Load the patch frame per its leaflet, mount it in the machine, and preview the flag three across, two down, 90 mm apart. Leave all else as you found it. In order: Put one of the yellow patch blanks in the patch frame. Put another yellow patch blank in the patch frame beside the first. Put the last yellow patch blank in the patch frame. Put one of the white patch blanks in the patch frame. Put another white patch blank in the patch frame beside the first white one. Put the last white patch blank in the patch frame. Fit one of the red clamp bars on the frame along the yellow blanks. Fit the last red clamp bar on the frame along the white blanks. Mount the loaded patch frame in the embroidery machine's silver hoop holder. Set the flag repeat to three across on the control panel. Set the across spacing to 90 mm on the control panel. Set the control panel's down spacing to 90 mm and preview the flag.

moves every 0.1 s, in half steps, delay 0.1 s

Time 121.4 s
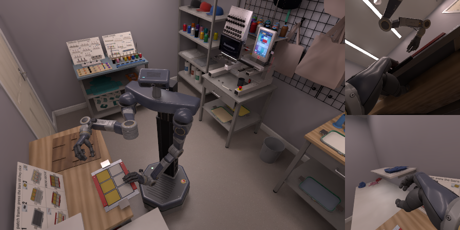C541 R386718414555550433450455426032t515523624i524571625m506570625r490540566l478539560e440700448 L420801425418483446486599491032t515477624i521430625m504429625r488430622l472428609e509792483

Lt500496500i500505500m500504500r500505500l500505500
Lt500496500i500505500m500504500r500505500l500505500
Lt500496500i500505500m500504500r500505500l500505500
Lt500496500i500505500m500504500r500505500l500505500
Lt500496500i500505500m500504500r500505500l500505500
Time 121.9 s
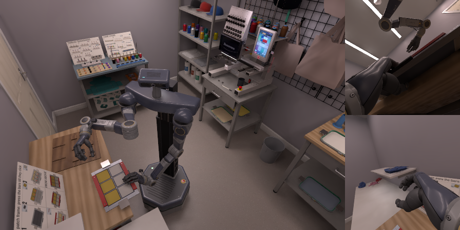C541 R386718414555550433450455426032t515523624i524571625m506570625r490540566l478539560e440700448 L420801425418483446486599491019t515471624i521438625m504435625r488437622l472436609e509792483

Lt500496500i500505500m500504500r500505500l500505500
Lt500496500i500505500m500504500r500505500l500506500
Lt500495500i500505500m500504500r500505500l501500500
R500500502 Lt500495500i500506500m500504500r500506500
Lt500495500i500501500m500504501
